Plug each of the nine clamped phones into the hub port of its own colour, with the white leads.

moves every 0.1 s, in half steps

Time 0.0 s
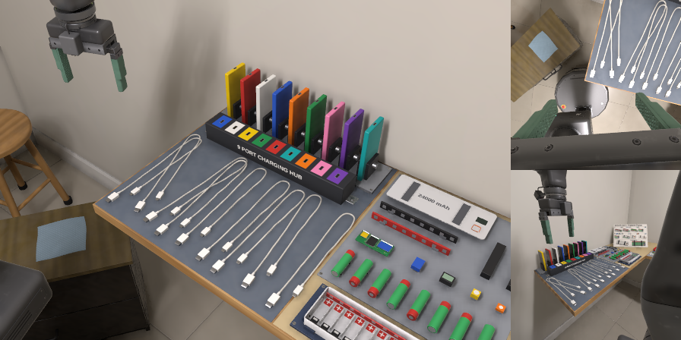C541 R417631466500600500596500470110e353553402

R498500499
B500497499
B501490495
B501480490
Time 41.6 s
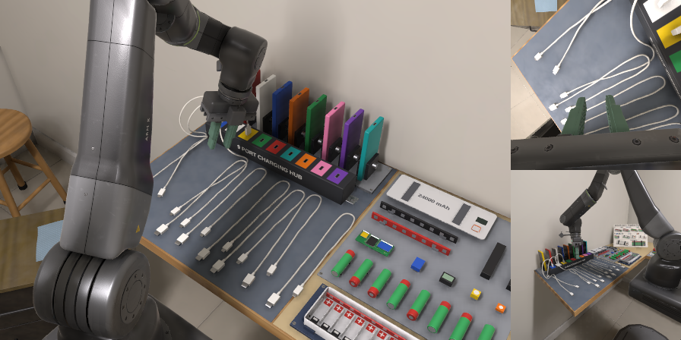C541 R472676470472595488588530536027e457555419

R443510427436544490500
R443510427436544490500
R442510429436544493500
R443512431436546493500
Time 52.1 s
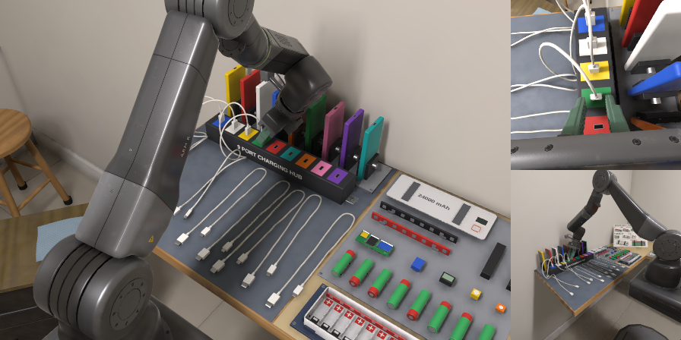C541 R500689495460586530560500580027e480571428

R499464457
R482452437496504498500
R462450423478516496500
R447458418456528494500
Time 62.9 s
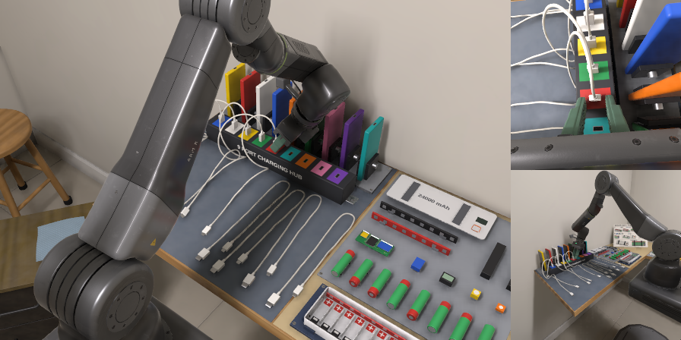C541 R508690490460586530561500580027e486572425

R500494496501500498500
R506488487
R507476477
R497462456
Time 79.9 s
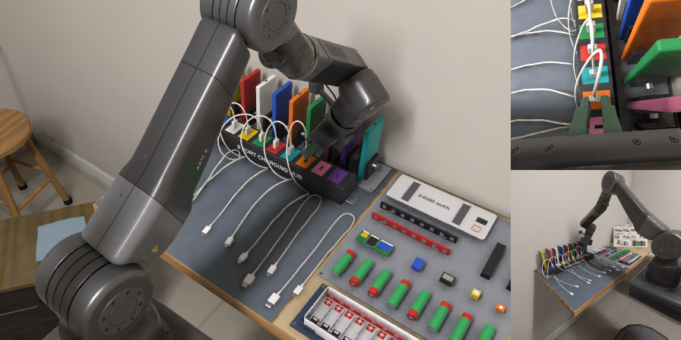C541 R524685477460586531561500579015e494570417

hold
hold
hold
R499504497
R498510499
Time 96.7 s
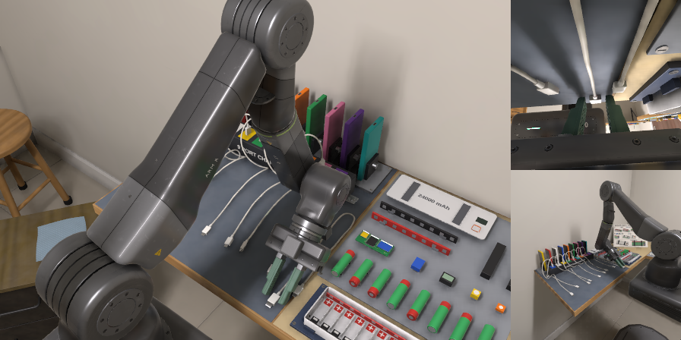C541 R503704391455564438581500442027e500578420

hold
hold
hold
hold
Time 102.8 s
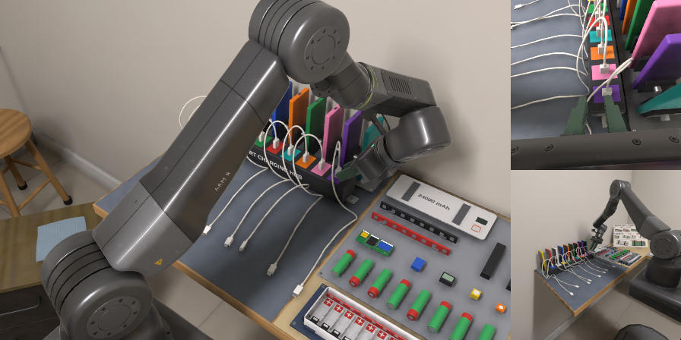C541 R541682456449577539561500579023e509572404

R443430418469520496500
R422432423452530494500
R407440436442536491500
R391462464437538491500
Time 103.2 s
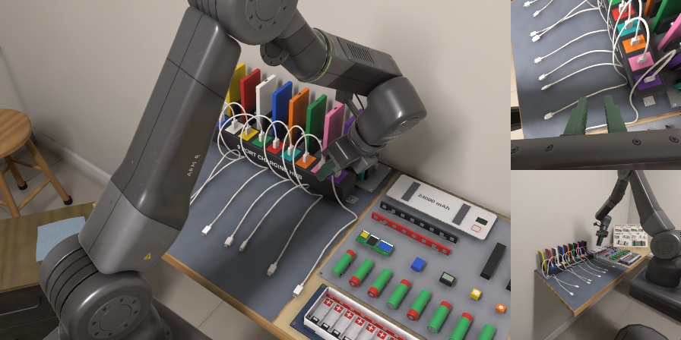C541 R527669441459589523576519562023e489553395

R379482491437540491500
R375498514437540491500
R376504525437538491500
R377510528436540493500
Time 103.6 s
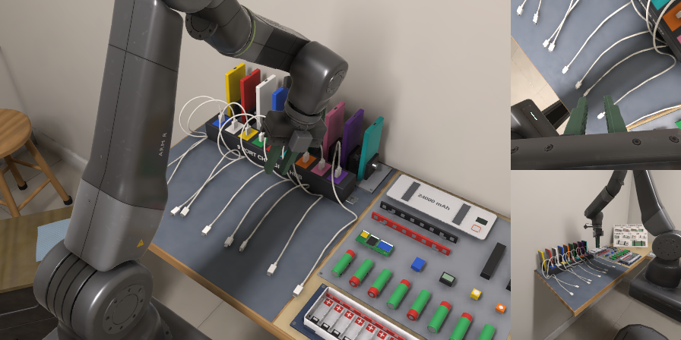C541 R501667442468594491591533525023e471547401

R376510530437540491500
R376510530439540492500
R375510532439542492500
R378516531437542491500
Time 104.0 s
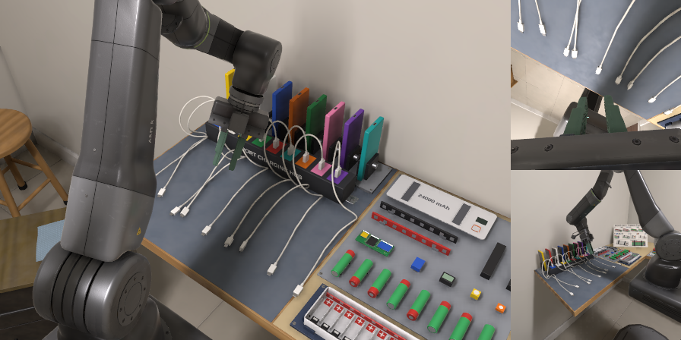C541 R478669447467587462595530488023e460554416

R380528525437542491500
R395554513439542492500
R418578499445540495500
R447584489459528497500
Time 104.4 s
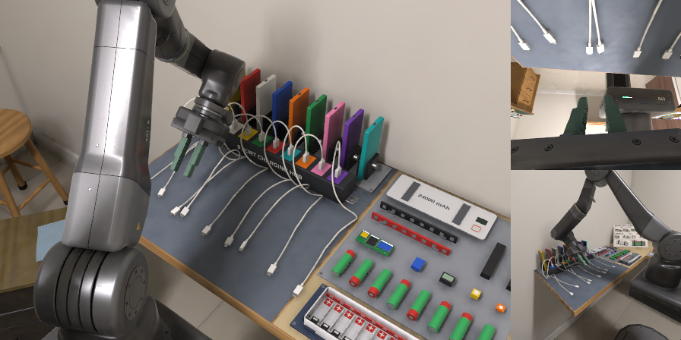C541 R453680451457564436585506448023e454570435

R472576484479516498500
R486554484493508501500
R493536487
R497518492
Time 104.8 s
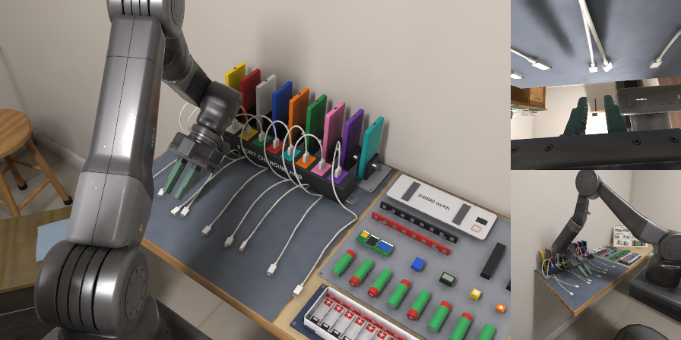C541 R448693449452557433581500442023e454580443

hold
R501500498501500498500
hold
R501498498
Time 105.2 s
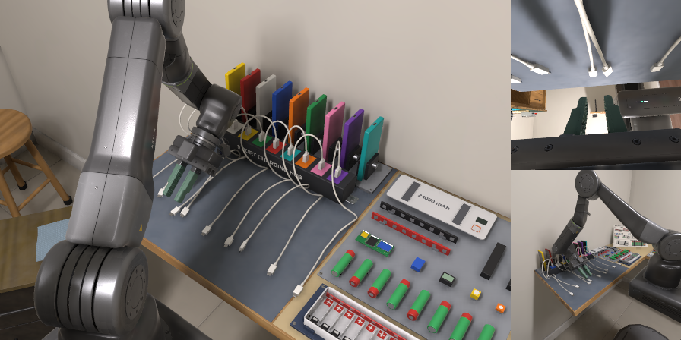C541 R448694449453558433581500442023e454580444

hold
hold
R502498496
hold
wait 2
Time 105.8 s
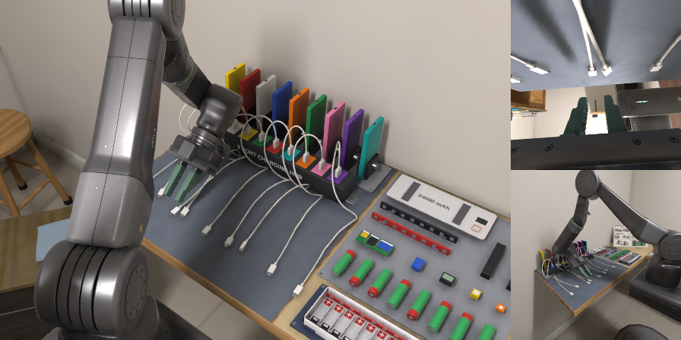C541 R449693449453558433581500442023e454580444

R496506494500502500494
R493516487
R490524484500502500500
R489528486500502500500
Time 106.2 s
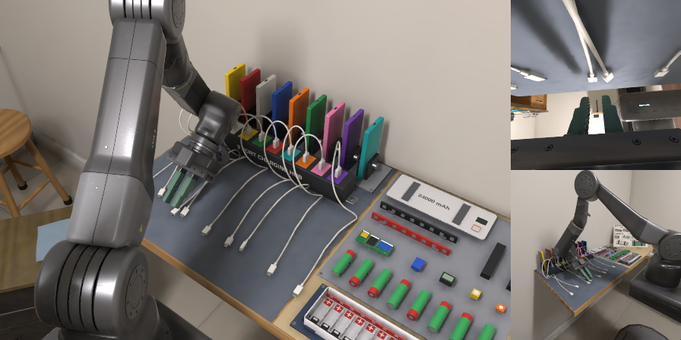C541 R447697446452557434580500441017e454582445

R492530489500502500500
R495528493502502501500
R497520496
R499512497
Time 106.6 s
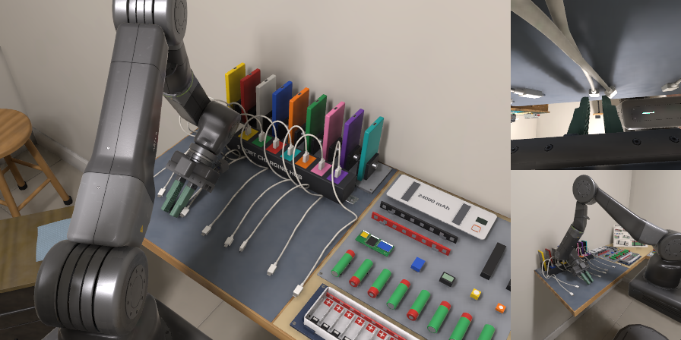C541 R446703446451557435580500440017e454585447

R496506500
R492500503
R490498506
R490498506
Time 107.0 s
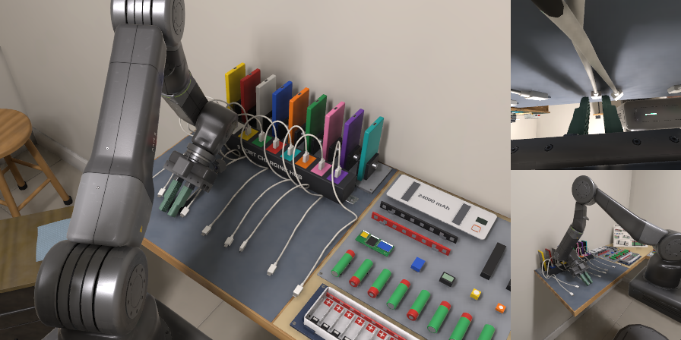C541 R444703447451557435580500440017e453586447

hold
hold
hold
R507500499
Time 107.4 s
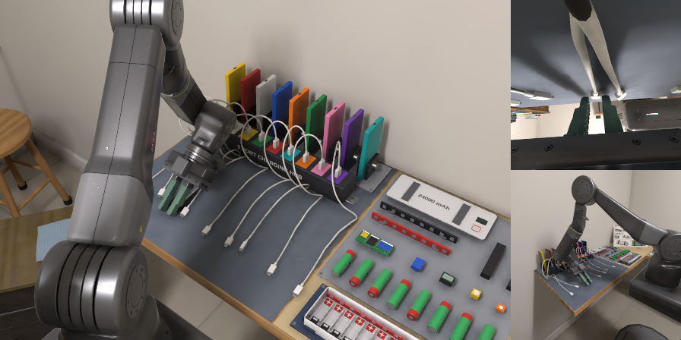C541 R444703447451557435580500440017e453586448

R510500503500502500500
R512498508
R513498511
R513500511
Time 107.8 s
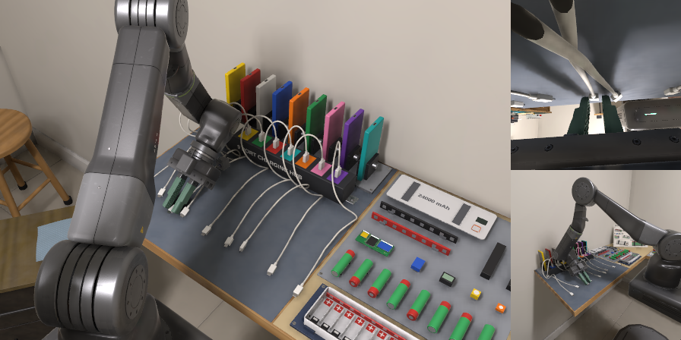C541 R446703449450557435579500439017e455587448

R509500509
hold
hold
R501500498500500500483
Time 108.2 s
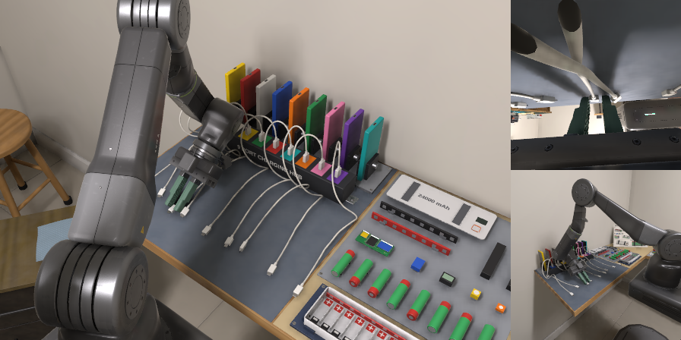C541 R447703450450557435579500439017e455588448

hold
R501498498
hold
hold
hold
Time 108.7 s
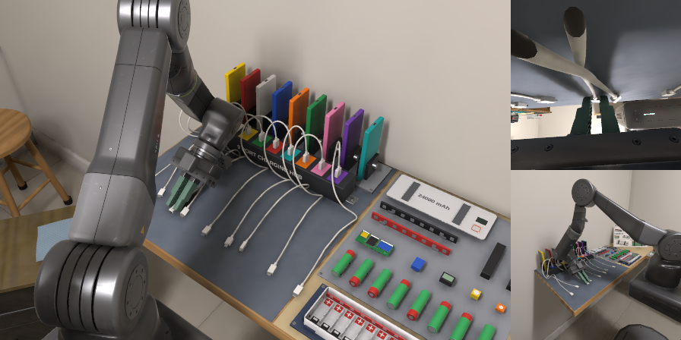C541 R447703451450557435579500439011e455588448

R495484502
R489468508
R480450517506496501500
R472436529513490502500
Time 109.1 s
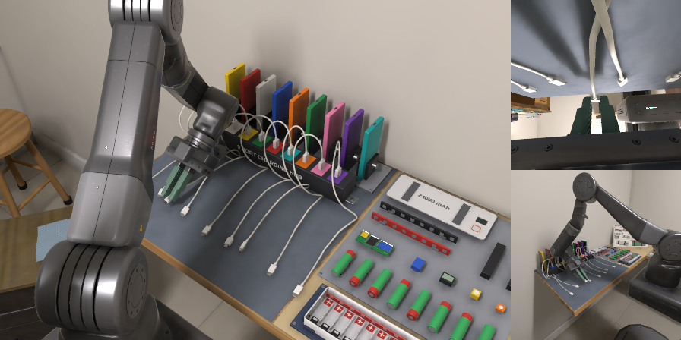C541 R444696454451559436581502441011e453584446

R462422541528478503500
R457414555544468506500
R468412569552464508500
R489416580556462508500
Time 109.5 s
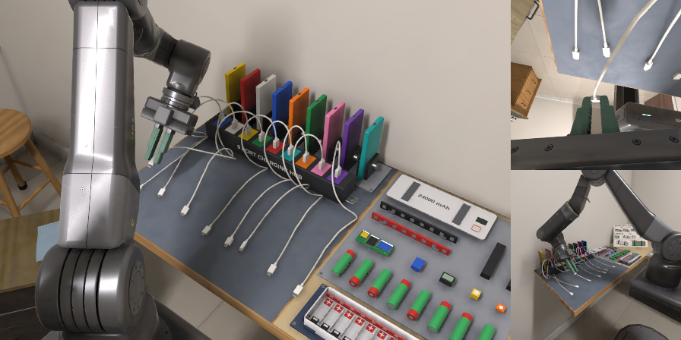C541 R437678467462576447591521465011e443569436

R522426587558460509500
R545434589559458507500
R560442590559458507500
R564446588561458508500
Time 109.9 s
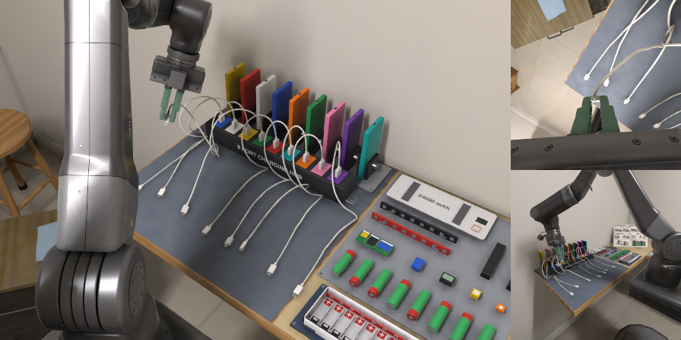C541 R446665486469591473594533506011e444560427

R566448587561458508500
R569448586562458506500
R569450586562458506500
R569452586561458508500
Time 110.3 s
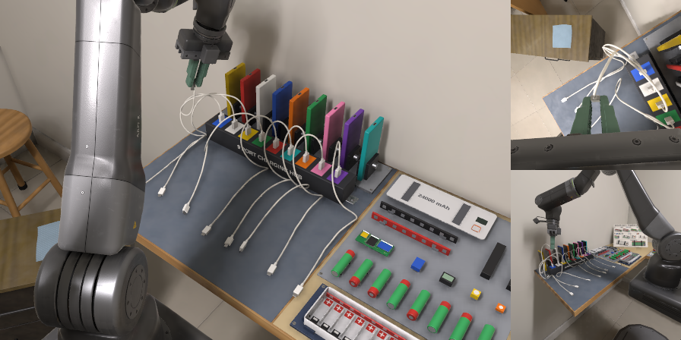C541 R461654505467594506584526548011e451557423

R570460588561456508500
R568474592559458507500
R565496595553464506500
R562518596542472505500
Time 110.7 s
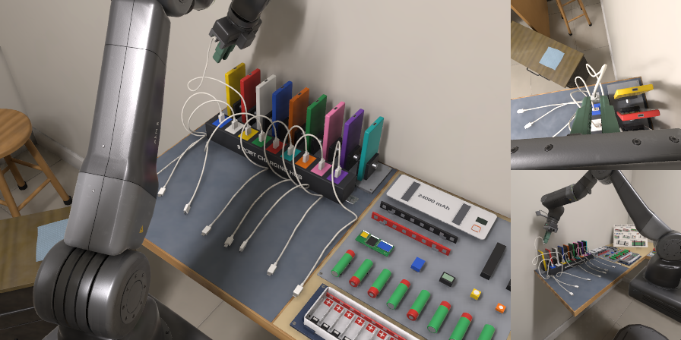C541 R475651526457585531564505576011e461563428

R550534583525484504500
R535540564
R519538538
R511532519
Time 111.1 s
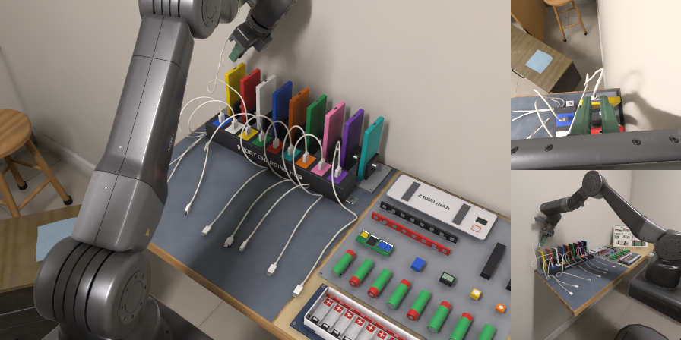C541 R482659538455582535561500579011e468577438

R505522507
R502514501
hold
hold
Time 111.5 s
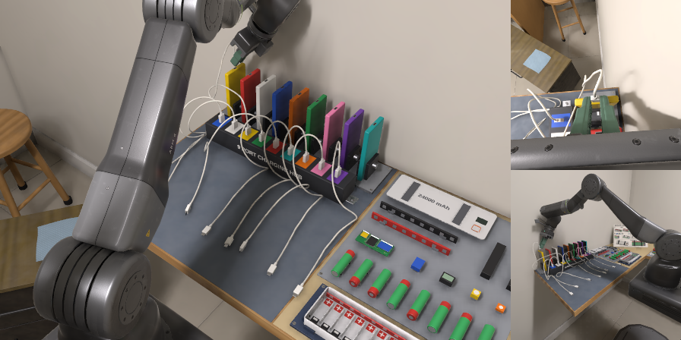C541 R482662539455582535561500579011e469580440

hold
hold
hold
hold
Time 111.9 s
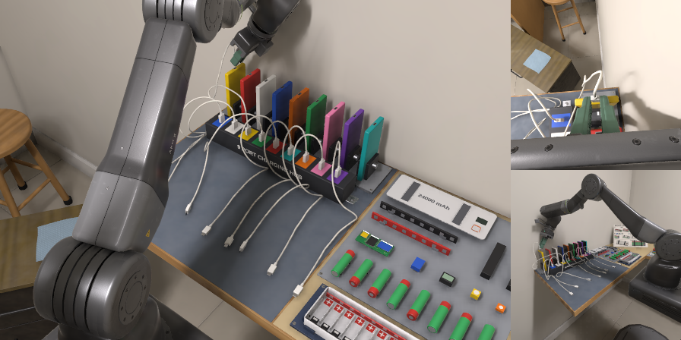C541 R482662539455582535561500579011e469580440

hold
hold
hold
hold
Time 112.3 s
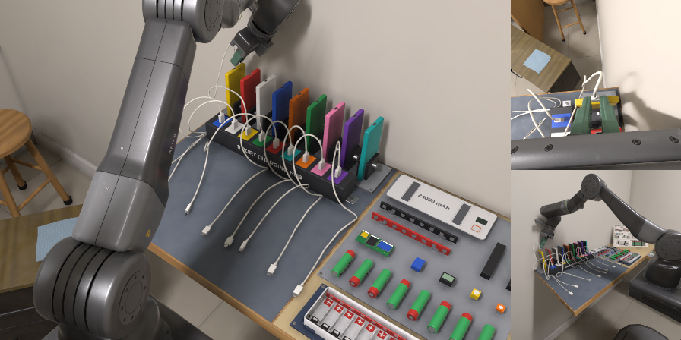C541 R482662539455582535561500579011e469580440

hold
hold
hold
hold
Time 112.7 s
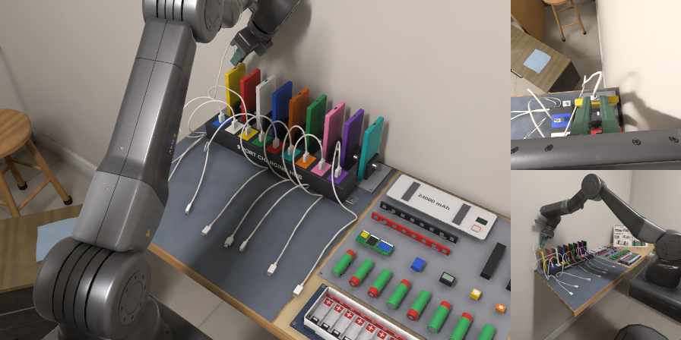C541 R482662539455582535561500579011e469580440

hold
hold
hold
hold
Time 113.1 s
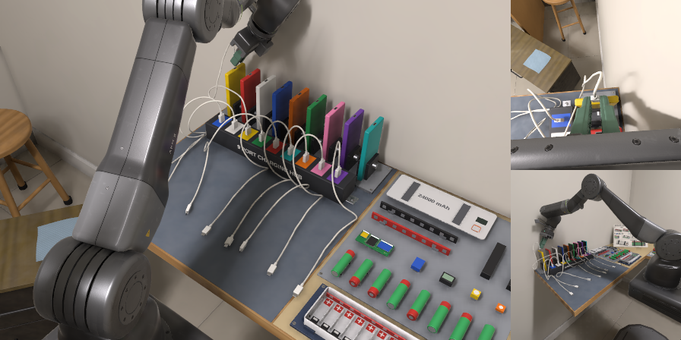C541 R482662539455582535561500579011e469580440

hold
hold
R501504498
R500510500
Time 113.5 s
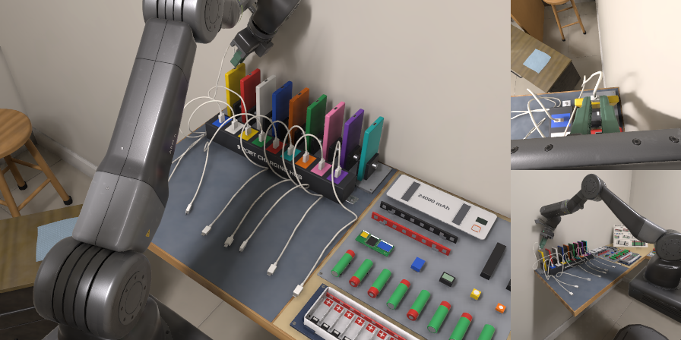C541 R482662539455582535561500579011e469580440

R500510500
R499506497
R500506496
R499510497
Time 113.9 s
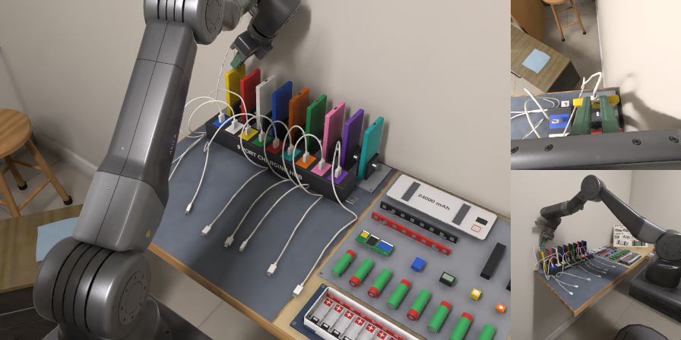C541 R482664539455582535561500579011e469581441

R501514498
R499520497
R499524497
R499528497
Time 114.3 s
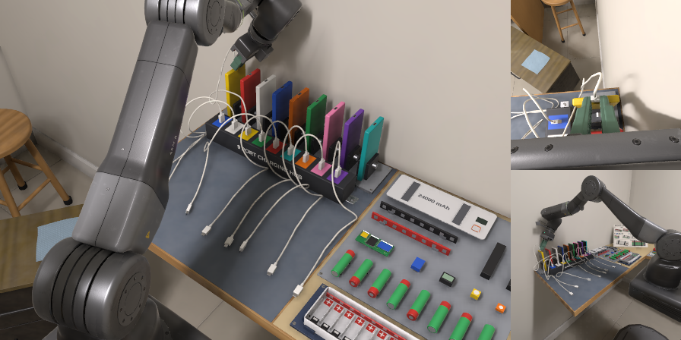C541 R482665539454581536561499579011e469582441

hold
hold
hold
hold
